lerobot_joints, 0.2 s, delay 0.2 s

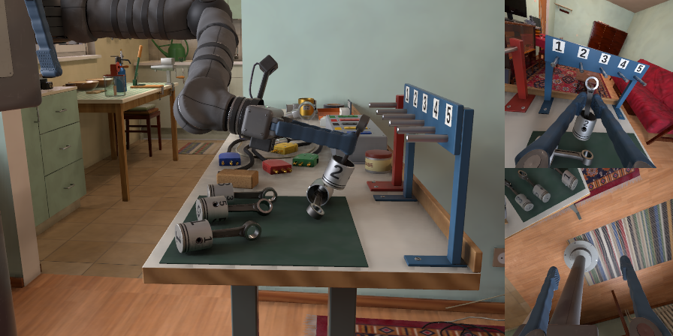R joints 109 37 -84 118 -110 121 -149, 400 -115 1125, 0 0 -100, 19 -98 0, 124. L joints 91 28 -117 93 32 -89 -31, 767 191 1003, 95 24 -21, 27 -95 12, 10. Camera 1047 -579 1165, -49 84 -24, 86 50 -2
{"right_j1.pos": 108.7, "right_j2.pos": 37.2, "right_j3.pos": -84.1, "right_j4.pos": 118.4, "right_j5.pos": -109.8, "right_j6.pos": 120.7, "right_j7.pos": -148.6, "right_grip.pos": 100, "left_j1.pos": 90.9, "left_j2.pos": 27.5, "left_j3.pos": -117.4, "left_j4.pos": 92.6, "left_j5.pos": 32.2, "left_j6.pos": -89.4, "left_j7.pos": -31.4, "left_grip.pos": 8}

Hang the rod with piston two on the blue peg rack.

{"right_j1.pos": 108.7, "right_j2.pos": 37.3, "right_j3.pos": -84.1, "right_j4.pos": 118.4, "right_j5.pos": -109.8, "right_j6.pos": 120.7, "right_j7.pos": -148.6, "right_grip.pos": 100, "left_j1.pos": 83.5, "left_j2.pos": 21.2, "left_j3.pos": -117.0, "left_j4.pos": 81.4, "left_j5.pos": 29.2, "left_j6.pos": -108.5, "left_j7.pos": -25.2, "left_grip.pos": 0}
